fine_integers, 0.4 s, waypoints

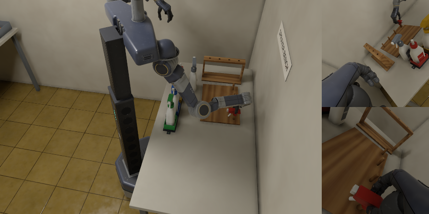R 552 -245 94, 0 0 -100, 53 84 0, 20, tips 15 28 124, 23 63 125, 7 63 125, -9 41 58, -21 40 53. L 381 498 415, 0 1 -100, -65 76 0, 49, tips 15 -15 124, 23 -78 126, 6 -79 125, -10 -40 66, -22 -40 59. Base. Camera -326 -1173 1331, 26 66 -71, 92 -39 -3
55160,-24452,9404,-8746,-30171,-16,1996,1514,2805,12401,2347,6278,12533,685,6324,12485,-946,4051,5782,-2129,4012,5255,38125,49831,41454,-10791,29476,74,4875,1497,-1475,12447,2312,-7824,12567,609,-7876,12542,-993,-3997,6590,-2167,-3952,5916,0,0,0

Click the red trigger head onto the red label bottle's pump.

54628,-23314,13583,-7605,-30445,8,529,1908,6020,11059,2098,4560,11856,544,4801,11789,-1025,4212,5652,-2129,4109,5160,38114,49829,41458,-10791,29476,69,4906,1560,-1442,12446,2304,-7859,12567,637,-7799,12542,-998,-3995,6578,-2143,-3952,5889,1,-2,0
